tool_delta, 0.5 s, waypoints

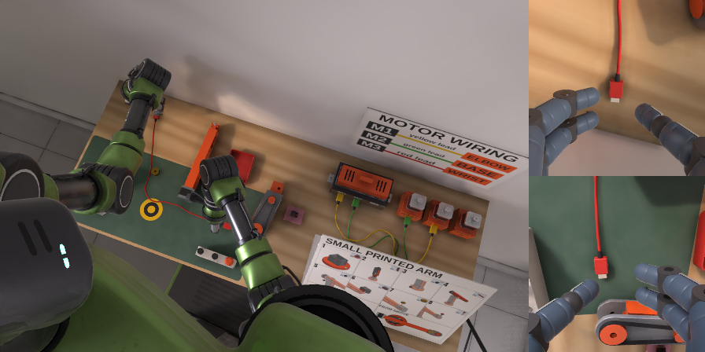R -125 1191 237, 3 100 5, 27 -6 96, 31, tips 0 -24 145, 12 24 147, -12 24 146. L -362 1199 570, 1 100 5, -99 0 12, 30, tips 0 24 145, 12 -23 147, -12 -23 146. Base. Camera 1285, -1 96 28, 100 1 0

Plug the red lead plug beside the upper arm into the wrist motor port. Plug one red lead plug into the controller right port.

R499480539507496504501i500500500m500499501 L502501531500500500499t500499500i500500500m500500500 B500500500
